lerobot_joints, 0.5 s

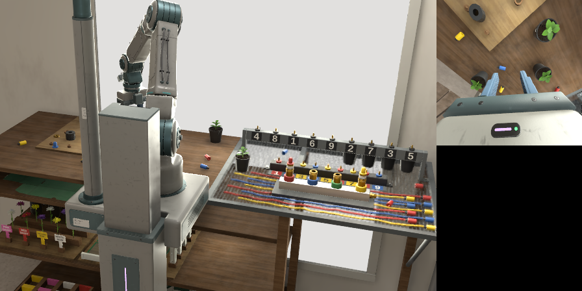R joints -11 32 27 106 -20 47 -8, 477 259 160, 0 0 -100, 83 -55 0, 47. Torso joints 596. Base. Camera -1418 -563 962, 89 23 -40, 26 -96 3
{"j1.pos": -11.1, "j2.pos": 32.2, "j3.pos": 27.0, "j4.pos": 106.1, "j5.pos": -19.6, "j6.pos": 46.6, "j7.pos": -8.3, "grip.pos": 43, "t1.pos": 595.6, "forward.pos": 0.0, "left.pos": 0.0, "turn_left.pos": 0.0}

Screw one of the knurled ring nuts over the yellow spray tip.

{"j1.pos": -24.8, "j2.pos": 44.9, "j3.pos": 26.4, "j4.pos": 87.3, "j5.pos": -23.3, "j6.pos": 53.6, "j7.pos": -5.3, "grip.pos": 43, "t1.pos": 595.5, "forward.pos": -0.1, "left.pos": 0.0, "turn_left.pos": 0.0}
